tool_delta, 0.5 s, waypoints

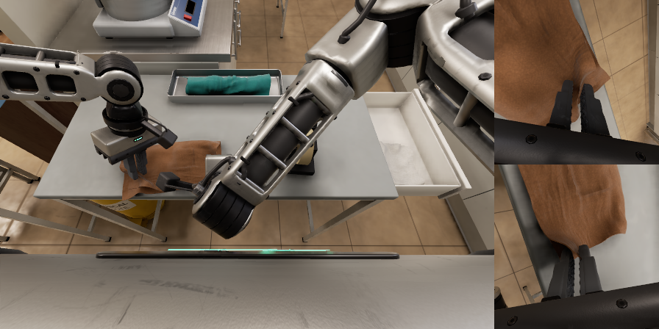R -65 420 193, -17 80 57, 0 -58 81, 8. L -246 416 204, -22 93 -30, -55 -38 -75, 11. Base. Head 0 62. Camera 1249, 0 88 47, 100 0 0

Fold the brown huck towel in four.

R500500500501500500495 L500500500500500500500 B500500500 E501499
